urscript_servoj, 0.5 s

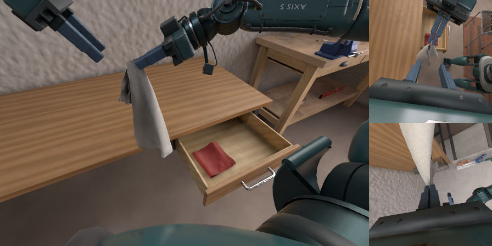R joints 134 62 -125 113 -33 32 137, 477 -131 1150, 37 81 -45, -91 41 -1, 3. L joints 113 14 -86 65 -50 85 -44, 489 -46 1189, -11 -53 -84, -98 19 0, 44. Torso joints 370. Base. Head -29 43. Camera 102 -40 1303, 64 -35 -68, -48 -88 0
servoj([2.3403, 1.0892, -2.1743, 1.9720, -0.5720, 0.5573, 2.3829]) # right
rq_move(249) # right
servoj([1.9736, 0.2405, -1.4970, 1.1313, -0.8724, 1.4804, -0.7629]) # left
rq_move(152) # left
set_torso([0.370])
set_base([0.000, 0.000, 0.0000])
set_head([-0.4994, 0.7488])

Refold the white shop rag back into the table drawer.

servoj([2.3106, 1.1006, -2.1347, 1.9711, -0.5348, 0.6101, 2.3225]) # right
rq_move(244) # right
servoj([1.9987, 0.0611, -1.5049, 0.9149, -0.8895, 1.6429, -0.9331]) # left
set_base([0.000, 0.000, -0.0001])
